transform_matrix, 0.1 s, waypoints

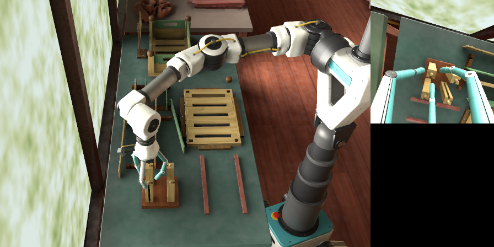R 713 -59 138, 1 0 -100, -56 -83 0, 47, tips 0 -30 199, 26 15 200, -26 15 200. Base. Camera 949 829 1328, -27 -65 -71, -93 36 2
matrix: 0.828 -0.561 0.007 0.713 -0.561 -0.828 -0.003 -0.059 0.008 -0.001 -1.000 0.138; gripper: 0.047; thumb: 0.000 -0.030 0.199; index: 0.026 0.015 0.200; middle: -0.026 0.015 0.200
base: 0.000 0.000 0.000

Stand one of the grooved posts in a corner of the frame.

matrix: 0.818 -0.575 0.009 0.713 -0.575 -0.818 0.003 -0.059 0.005 -0.008 -1.000 0.121; index: 0.026 0.015 0.199
base: 0.000 -0.001 0.000
